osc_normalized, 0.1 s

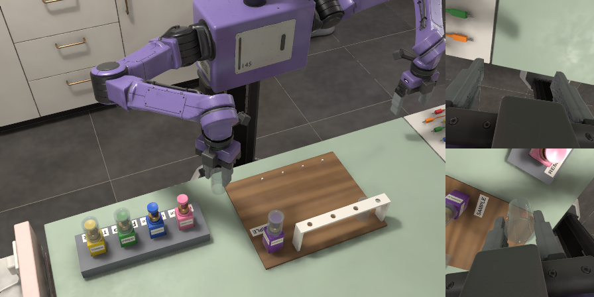R 505 -321 1050, 0 0 -100, -83 -56 0, 38. L 432 338 981, 0 0 -100, 0 -100 0, 94. Base. Camera 1214 -629 1971, -62 28 -73, 41 91 0

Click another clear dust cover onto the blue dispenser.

[-0.015, -0.140, 0.021, -0.001, -0.002, -0.006, 0.41, 0.000, 0.000, 0.000, 0.000, 0.000, 0.000, -1.00, 0.000, 0.000, 0.000]
